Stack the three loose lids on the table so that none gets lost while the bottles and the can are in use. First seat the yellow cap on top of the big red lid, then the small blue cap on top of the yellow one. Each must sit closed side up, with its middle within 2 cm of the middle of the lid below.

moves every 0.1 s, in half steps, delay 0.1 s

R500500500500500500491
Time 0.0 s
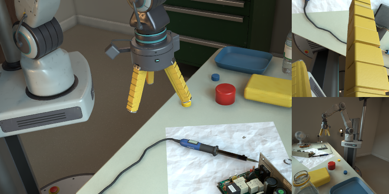C535 R493617413500600500519500402101e448522447

R505502511
R509506527500500500482
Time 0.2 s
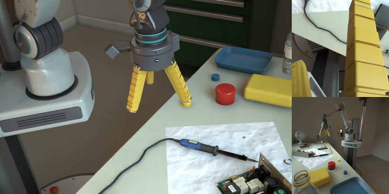C535 R493617413500600500519500402101e448522447

R518512554
R526518579500500500473
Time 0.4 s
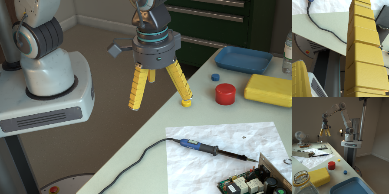C535 R494618417500600500519500402100e448521448

R532524596
R532528600500500500474
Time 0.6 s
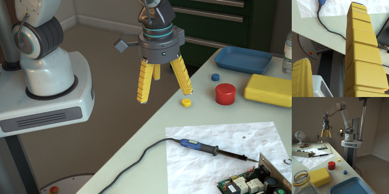C535 R498621427500600500519500402087e449521451

R532532600
R532536600500500500481
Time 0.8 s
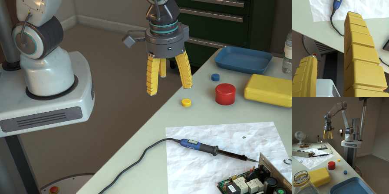C535 R501624438500600500519500402071e452521455

R532542600
R532546596
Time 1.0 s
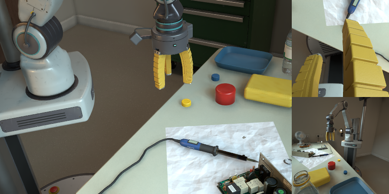C535 R505628450500600500519500402057e455522459

R532550594
R530556592
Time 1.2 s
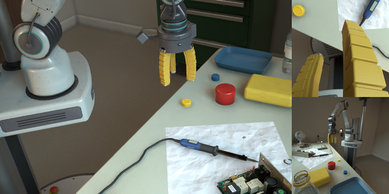C535 R508633460500600500519500402057e460525464

R529562588
R528568581
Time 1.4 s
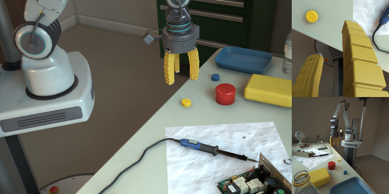C535 R511640470500600500519500402057e466528469

R523570569
R518570554
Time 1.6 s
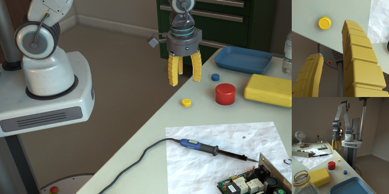C535 R514647479499600500519500402057e472533474

R512558536
R508540517
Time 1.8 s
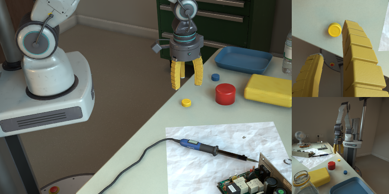C535 R515655485499600500519500402057e477538478

R503520506
hold
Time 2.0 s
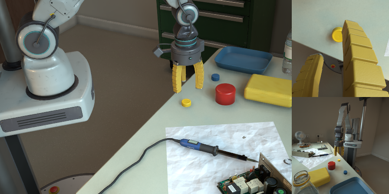C535 R516659486500600500519500402057e480542480

hold
R500500498
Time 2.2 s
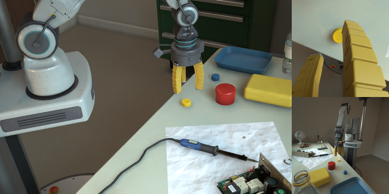C535 R516659486500600500519500402057e480542480

hold
R500500498
R500500496
hold
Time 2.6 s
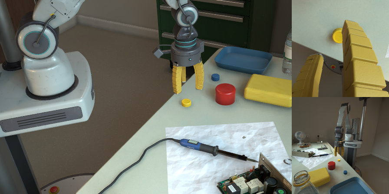C535 R516659486500600500519500402057e481542480

hold
R500502500
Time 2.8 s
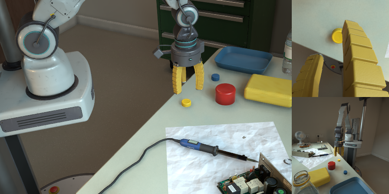C535 R516659486500600500519500402057e481542480

R500508500
R498518502
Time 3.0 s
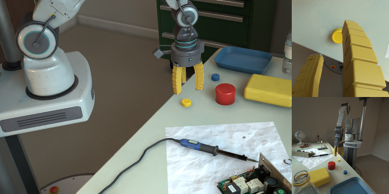C535 R516659486500600500519500402057e481542480

R498534502
R498546502
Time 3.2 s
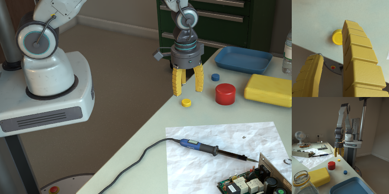C535 R516662486500600500519500402057e482543480

R498544502
R498538500500500500492
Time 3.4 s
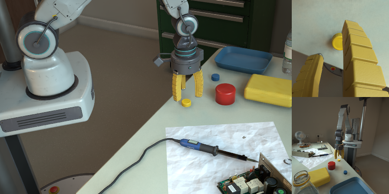C535 R516667487500600500519500402057e484547481

R500532500
R500524498500500500486
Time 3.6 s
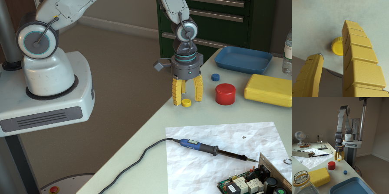C535 R516672487500600500519500402057e486550481

R500516498
R500510498
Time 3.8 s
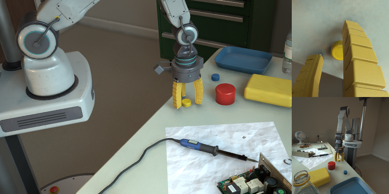C535 R516674487500600500519500402056e488552482

hold
hold
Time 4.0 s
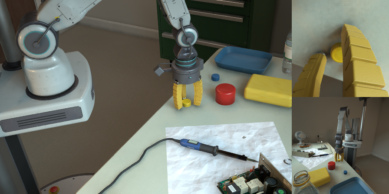C535 R516675487500600500519500402044e488553482

R498500500500500500480
hold
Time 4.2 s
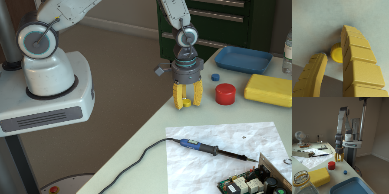C535 R516675487500600500519500402043e489553482

hold
hold
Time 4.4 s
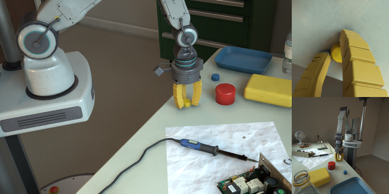C535 R516675487500600500519500402031e488553482

hold
R500500498
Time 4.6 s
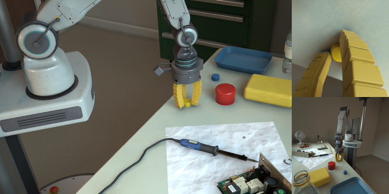C535 R516675487500600500519500402030e488553482

hold
R500500498500500500495
hold
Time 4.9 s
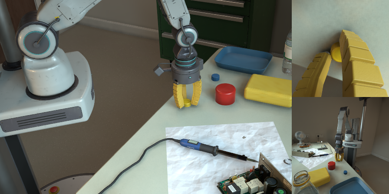C535 R516675487500600500519500402030e488553482

hold
hold
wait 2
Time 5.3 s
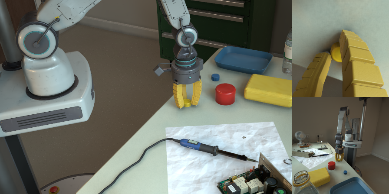C535 R516675487500600500519500402030e488553482

hold
R504482500
R510462501
R534442502
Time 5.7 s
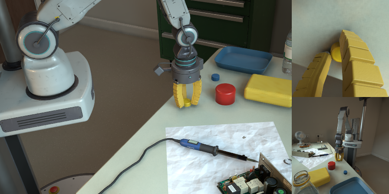C535 R516673487500600500519500402030e488552482

R560432504
R584440505
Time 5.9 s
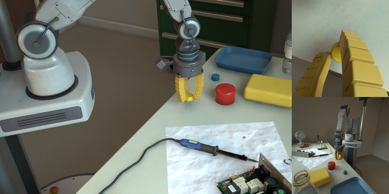C535 R519667487500600500519500402030e486549481

R596458506
R594476508
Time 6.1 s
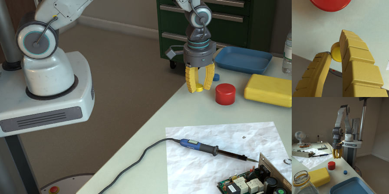C535 R528660488500600500519500402030e486549481

R582488507
R558498504
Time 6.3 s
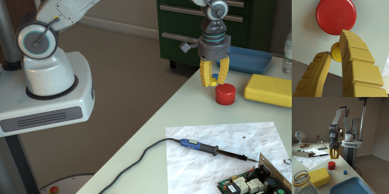C535 R539657489499600500519500402030e489553481

R534506502
R514504499
